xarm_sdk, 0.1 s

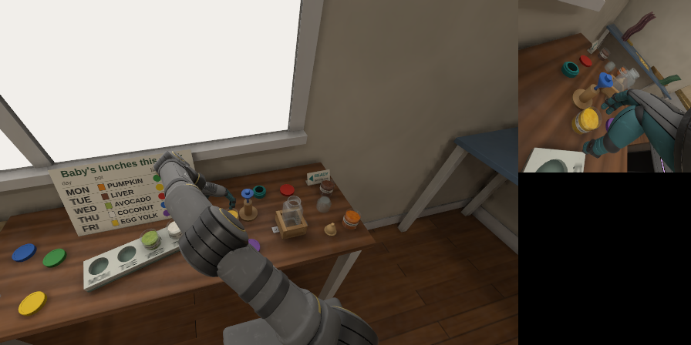R 509 154 106, 0 0 -100, -19 -98 0, 61, tips 13 2 104, 20 76 105, 6 76 105. Base. Camera 20 140 698, 71 -17 -69, -24 -97 0
arm.set_servo_cartesian([508.6, 154.2, 106.4, -180.0, -0.1, -10.9])
arm.set_gripper_position(645)
arm.move_thumb(12.8, 2.5, 104.4)
arm.move_index(20.3, 76.1, 105.0)
arm.move_middle(5.6, 76.4, 105.0)
base.move(0.0, 0.0, 0.0)

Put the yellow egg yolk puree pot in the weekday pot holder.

arm.set_servo_cartesian([501.9, 127.8, 87.0, -180.0, -0.1, -17.4])
arm.set_gripper_position(650)
arm.move_thumb(12.8, 2.2, 104.4)
arm.move_index(20.3, 76.3, 105.0)
arm.move_middle(5.6, 76.6, 105.0)
base.move(0.2, -0.2, 0.0)
